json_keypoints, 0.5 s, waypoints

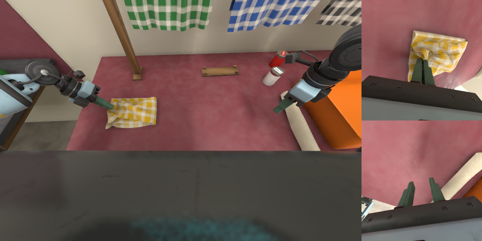R 420 -353 922, 0 0 -100, 66 -75 0, 35. L 473 310 836, 0 -52 -86, 0 -86 52, 3. Base. Head 0 63. Camera 182 0 1277, 45 0 -89, 0 -100 0
{"right": {"points": [420.2, -353.4, 1041.7, 401.9, -332.5, 921.8, 437.9, -373.7, 921.6]}, "left": {"points": [473.0, 372.3, 939.0, 473.0, 300.6, 842.2, 472.9, 319.8, 830.5]}, "base": [0.0, 0.0, 0.000], "head": [0.001, 1.101]}

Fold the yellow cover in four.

{"right": {"points": [420.2, -353.3, 1041.7, 401.8, -332.4, 921.8, 437.9, -373.6, 921.6]}, "left": {"points": [473.0, 376.1, 930.3, 472.9, 304.1, 833.7, 472.9, 321.1, 823.1]}}
